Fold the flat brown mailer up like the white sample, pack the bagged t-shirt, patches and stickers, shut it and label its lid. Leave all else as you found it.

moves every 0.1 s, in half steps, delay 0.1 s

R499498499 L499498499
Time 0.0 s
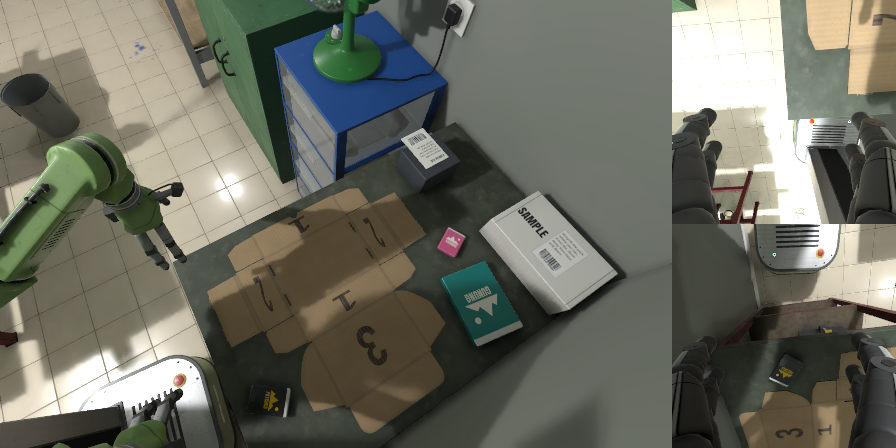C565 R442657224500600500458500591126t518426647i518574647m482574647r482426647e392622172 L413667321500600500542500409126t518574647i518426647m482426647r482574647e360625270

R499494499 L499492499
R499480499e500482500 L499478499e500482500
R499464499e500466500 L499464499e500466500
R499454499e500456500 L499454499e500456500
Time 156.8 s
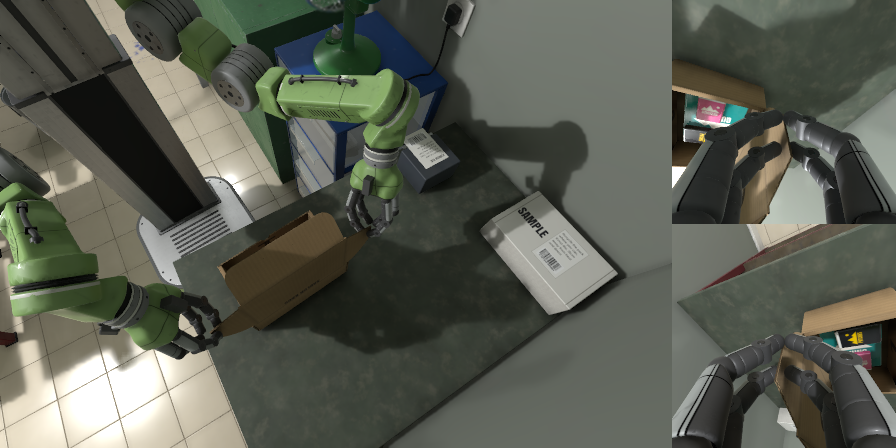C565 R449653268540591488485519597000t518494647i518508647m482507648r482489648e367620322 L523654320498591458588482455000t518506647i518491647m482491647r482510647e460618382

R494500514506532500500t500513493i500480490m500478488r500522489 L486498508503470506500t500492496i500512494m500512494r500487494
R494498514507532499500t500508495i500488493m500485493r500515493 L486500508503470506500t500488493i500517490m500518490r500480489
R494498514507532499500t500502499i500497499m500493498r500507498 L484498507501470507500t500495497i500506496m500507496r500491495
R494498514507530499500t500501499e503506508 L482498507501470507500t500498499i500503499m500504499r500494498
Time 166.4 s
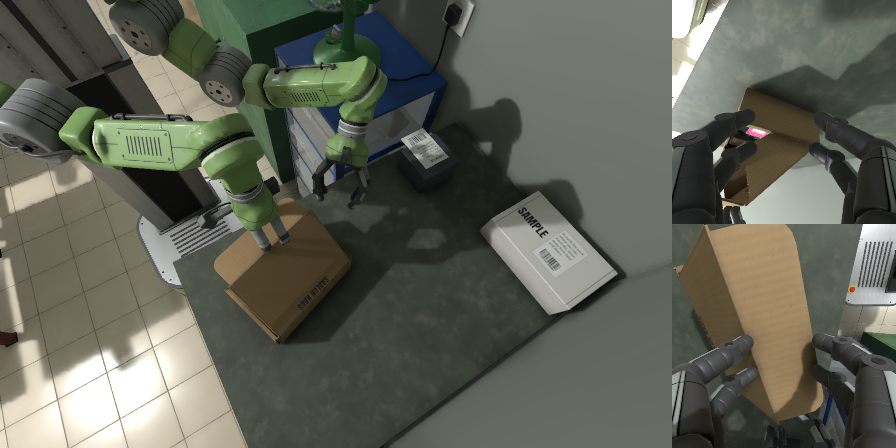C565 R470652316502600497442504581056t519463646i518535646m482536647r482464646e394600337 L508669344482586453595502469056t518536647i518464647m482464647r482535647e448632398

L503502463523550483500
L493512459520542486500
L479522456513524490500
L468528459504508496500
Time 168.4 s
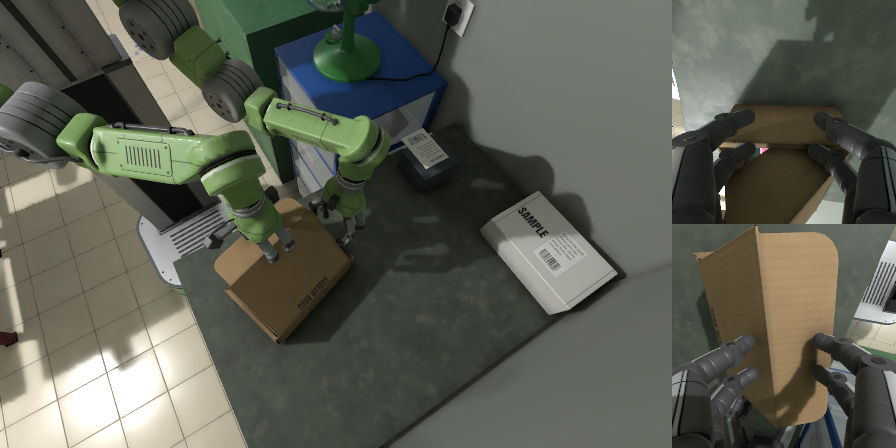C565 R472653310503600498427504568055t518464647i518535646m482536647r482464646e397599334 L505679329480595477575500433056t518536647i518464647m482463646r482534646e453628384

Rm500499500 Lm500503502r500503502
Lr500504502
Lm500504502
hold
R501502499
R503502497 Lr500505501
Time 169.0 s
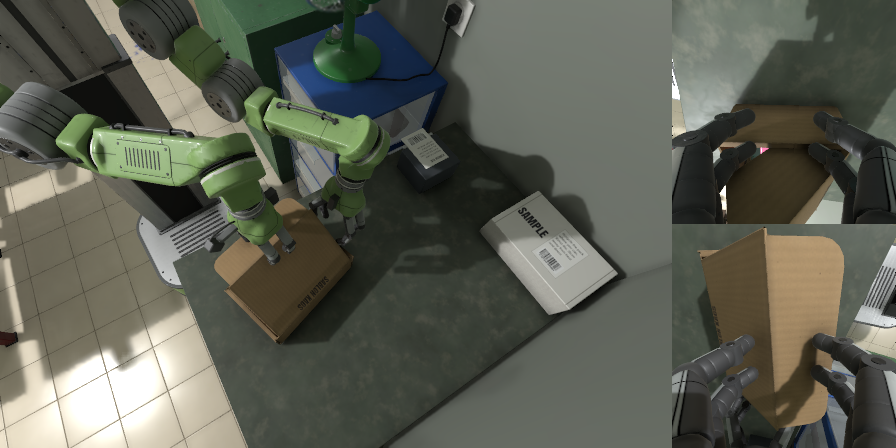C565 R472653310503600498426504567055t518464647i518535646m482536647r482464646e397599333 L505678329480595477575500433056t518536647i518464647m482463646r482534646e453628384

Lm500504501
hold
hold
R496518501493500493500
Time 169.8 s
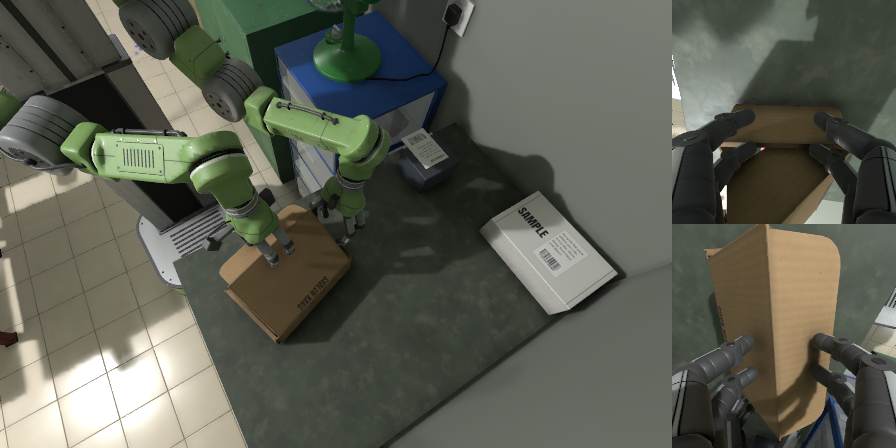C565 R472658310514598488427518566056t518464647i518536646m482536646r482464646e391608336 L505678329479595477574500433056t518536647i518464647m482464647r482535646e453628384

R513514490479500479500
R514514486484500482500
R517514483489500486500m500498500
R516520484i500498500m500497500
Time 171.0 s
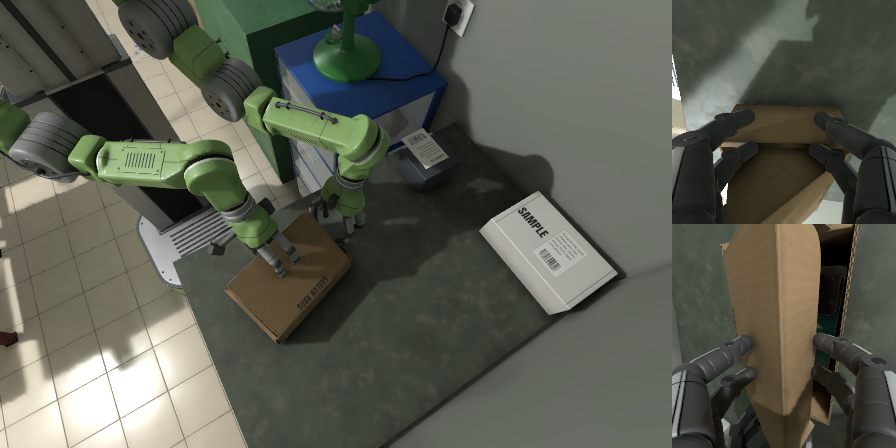C565 R475669307532590471433543560058t518462647i518536646m482536647r482462646e381623342 L505678329480595477574500433056t518536647i518464647m482464647r482535647e453628384

R487526510510500510500t500502499i500497500
R483520514517500520500t500507499i500492499m500491499r500509499e517488492 Lr500506501
R479516518524500527500t500509499i500491499r500511499
R483518514525500528500i500492499
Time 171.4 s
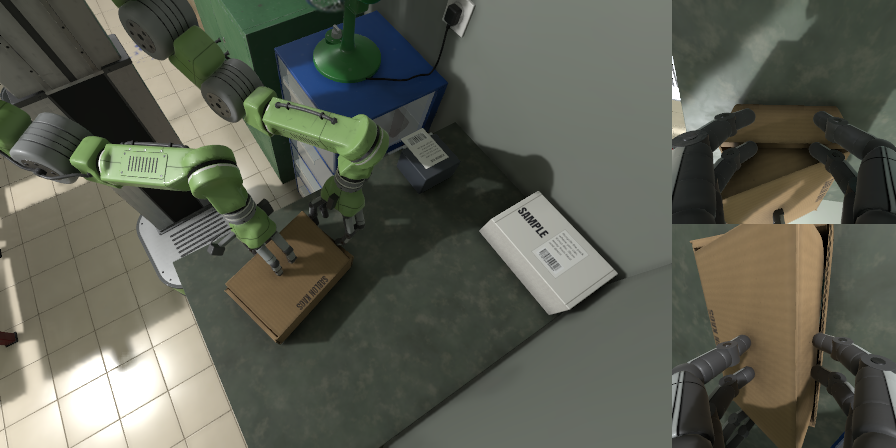C565 R471673310523595479429531564056t518462647i518534646m482534647r482461647e382622341 L505678329480595477574500433056t518536647i518464647m482464647r482535647e453629384

R490518507525500528500t500507499i500494499m500494499r500511499
R496518501523500526500t500504499r500510499
R499514499517500520500t500497501i500506501m500506501r500499501
R497516500511500514500t500494501i500509501m500510501r500495501
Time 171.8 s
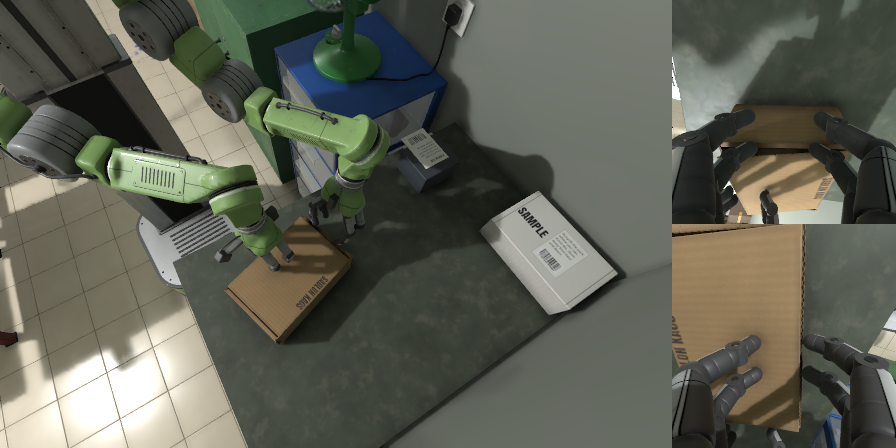C565 R470675312506600496426507567039t518471646i518526645m482526645r482469645e391613336 L505678329480595477574500433056t518536647i518464647m482464647r482535647e453629384

R494520503507500510500m500509501r500493502 Lr500507501
R494522503t500493501r500493502
Rt500493501r500493502
Rr500493502
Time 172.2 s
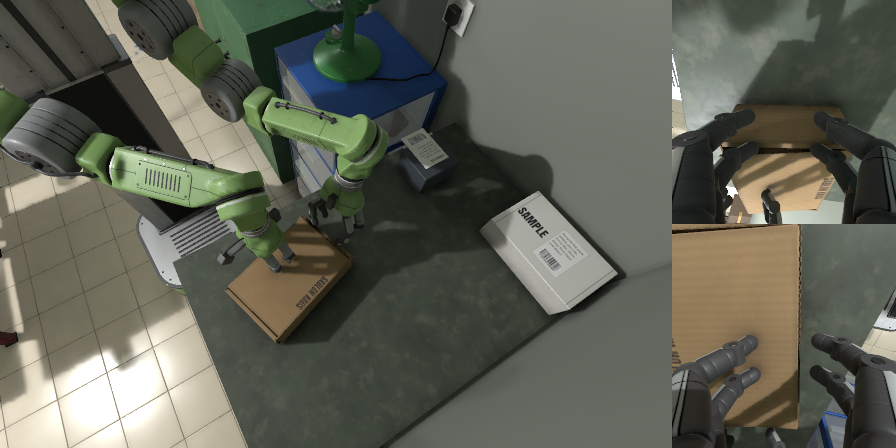C565 R469675312502600499426502567051t518467646i518535646m482535647r482467645e395607334 L504678330480595477574500433056t518536647i518464647m482466647r482537647e453629384

Rt500493501 Lr500505500
Rr500493503 Lm500501500
R497526500t500494501r500492503
R497530500 Lm500500501r500504501
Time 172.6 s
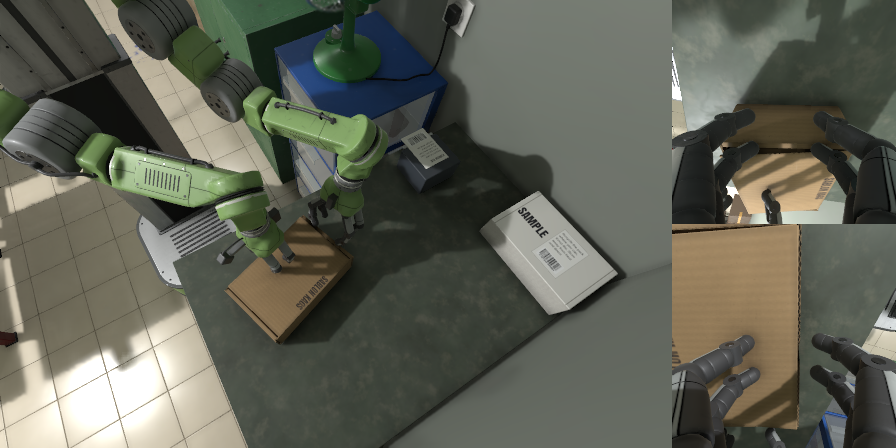C565 R469675312502600499426503567055t518463646i518535646m482535647r482467645e395608334 L504678330480595477574500433056t518536647i518464647m482466646r482537646e453629384

R497534500r500490503
R496538501 Lm500499501
R494538503504498507500r500489504 Lr500503501
Rt500497501r500488504 Lm500498502r500502501
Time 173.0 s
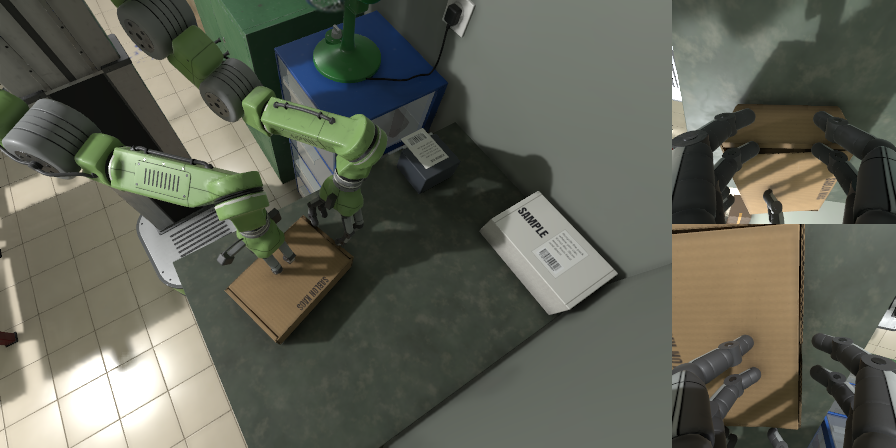C565 R470676312504600498426504568056t518463646i518535646m482535647r482467645e395608334 L504678330480595477574499433056t518536647i518464647m482467646r482538646e452629384

Rr500488504 Lm500497502
Rt500498501r500487504 Lr500501501
R494534503r500486504 Lm500496502
R494524503 Lr500501501
R493512501r500485504 Lr500501501
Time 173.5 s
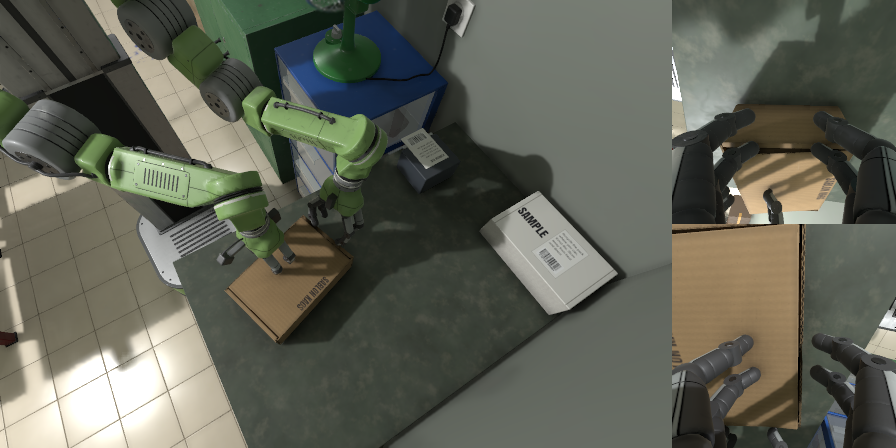C565 R470676312504600498426504567056t518463647i518535646m482535647r482467646e395609335 L504678330480595477574499433056t518536647i518464647m482466646r482537647e452629384

R492500503t500500501 Lm500496502r500501501
R493492504t500502500r500486503
R490488507t500503499
R487486510r500496500
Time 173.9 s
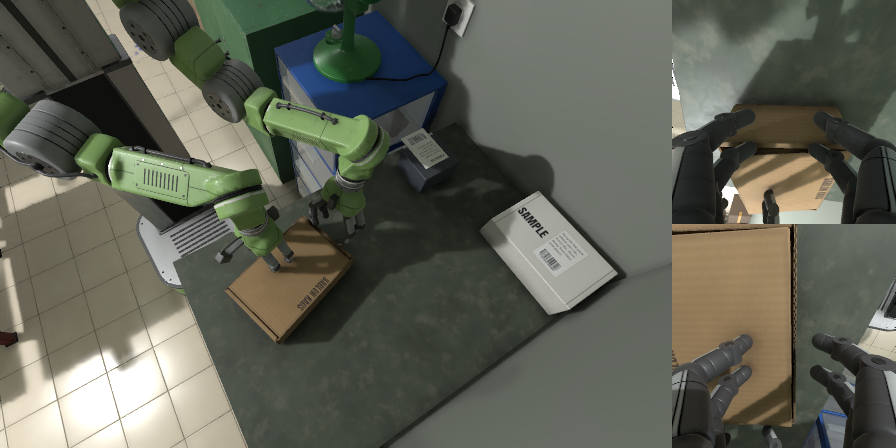C565 R468674313501600500426501567057t518462648i518535646m482535647r482454649e394608335 L505678329480595477574500433056t518536647i518464647m482463647r482534647e453629384

R490490507r500509498 Lm500499501
Rr500512497 Lr500505501
Lm500500501
Lr500505500
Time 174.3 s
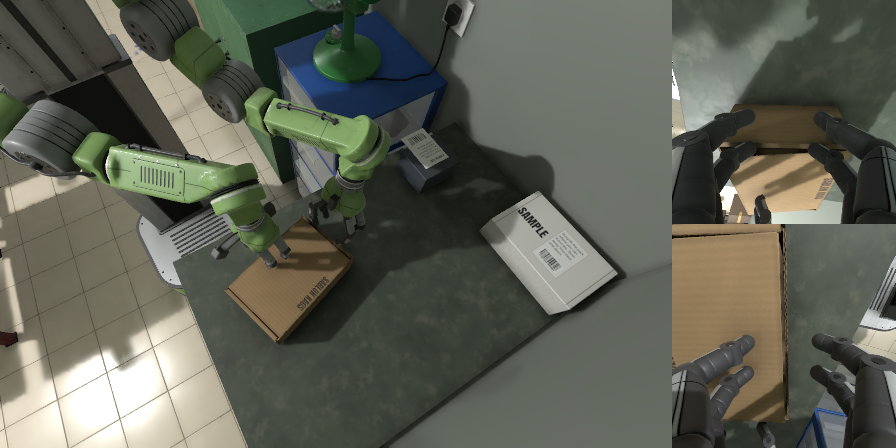C565 R467672314500600500426500567055t518464646i518535646m482535647r482461647e393609336 L505678329480595477574500433056t518536647i518464647m482463647r482534647e453629384

Lr500506500
R499508499r500501500 L494518503m500500501
R497516500 Lr500506501
R497518500
R500518500
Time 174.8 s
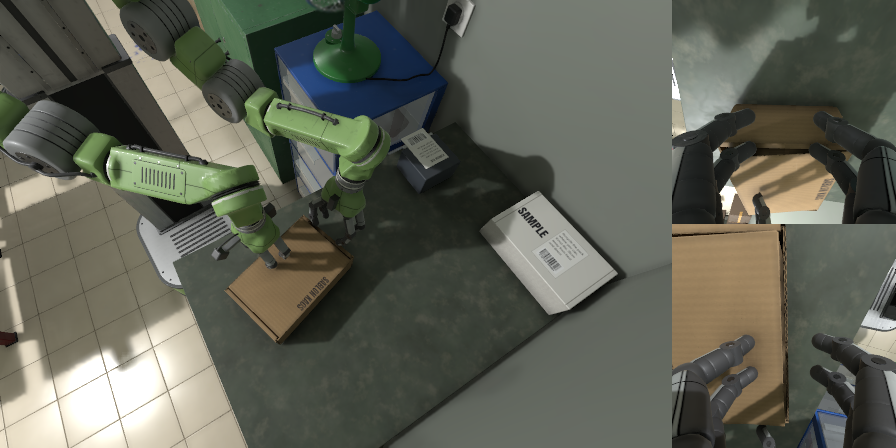C565 R467674314500600500426500567055t518464646i518535646m482535647r482464647e393609336 L505678329479595477574500433056t518536647i518464647m482463646r482535646e453629384

R499524501 Lm500501502
R497528503
R496528501
Rr500496502 Lr500505501
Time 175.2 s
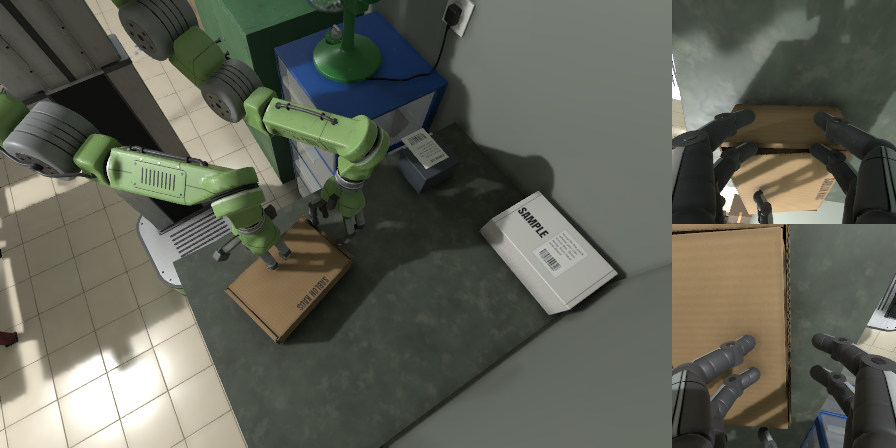C565 R467675314502600499426502567054t518465646i518535646m482535647r482467645e393610336 L504678329480595477574500433056t518536647i518464647m482465646r482536646e453629384

Rt500498501
Rr500495503 Lr500504501
R494522503t500497501r500494503 Lm500499501
R493508504r500493503 Lm500498501
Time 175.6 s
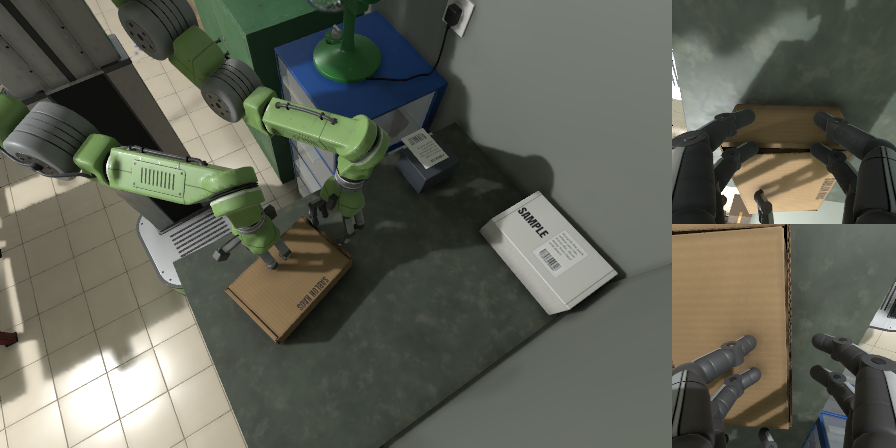C565 R467675314503600498426503567053t518466646i518535646m482535647r482467645e392611336 L504678329480595478574500433056t518536647i518464647m482465647r482537647e453629383

R494494506501498504500t500497501r500493503
R499486507493500493500t500499500r500494502 Lr500504501
R501482510484500484500t500501500r500496501
R501486513480500477500r500502499
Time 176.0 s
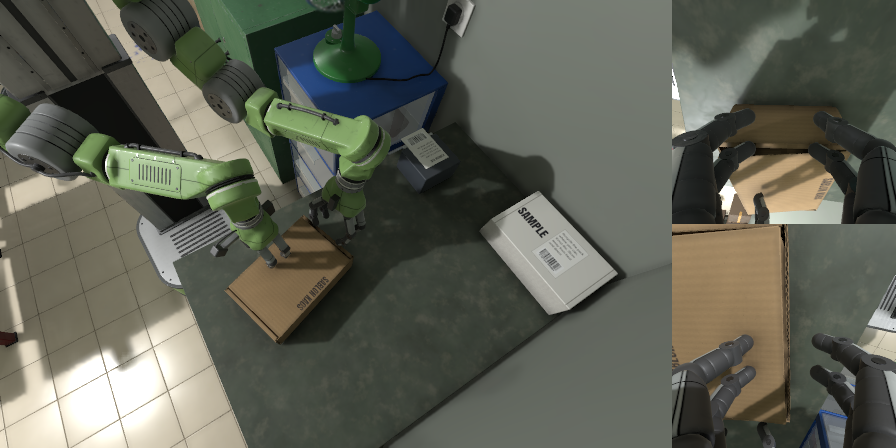C565 R467673315506600495426508567056t518463647i518535646m482535647r482461648e390613337 L505678329479595477574500433056t518536647i518464647m482462646r482534646e453629384

R503492514476500473500r500504499 Lm500502502
R504498516475500472500 Lr500507502
R506498514475500472500r500502499
R506500511475500472500
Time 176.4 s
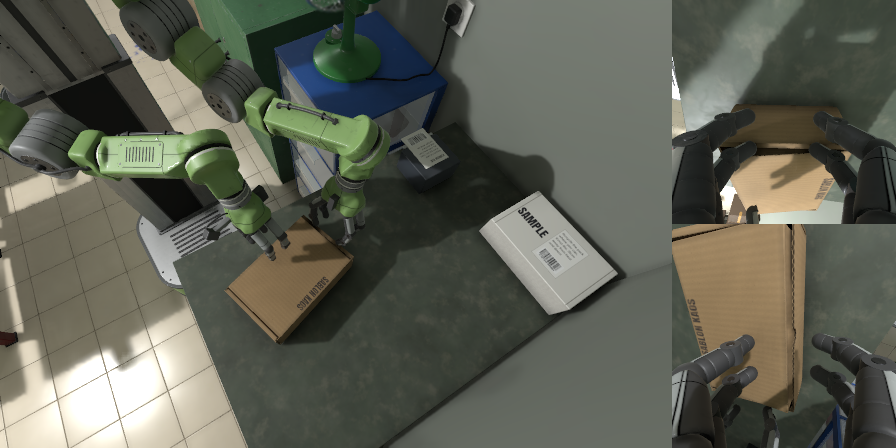C565 R469671318525594477430534563055t518464647i518535646m482535647r482464647e379623344 L505678329480595477574500433056t518536647i518464647m482464647r482535647e453629384

R506500511475500472500 Lm500501501
R507502513475500472500
R507502513476500473500 Lr500507501
R504502507484500482500
